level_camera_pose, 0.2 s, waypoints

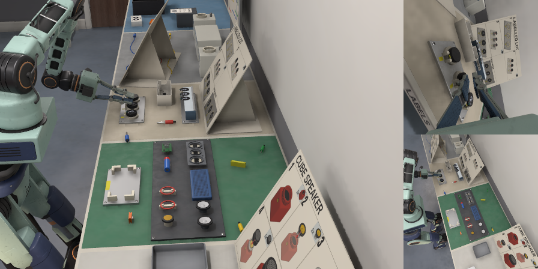R -288 847 1902, 94 34 5, 34 -94 2, 13. Base. Camera 894, -1 47 88, 100 2 0
R428712726594534505534406502013 B500500500

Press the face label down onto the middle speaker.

R428713725594534506534406502013
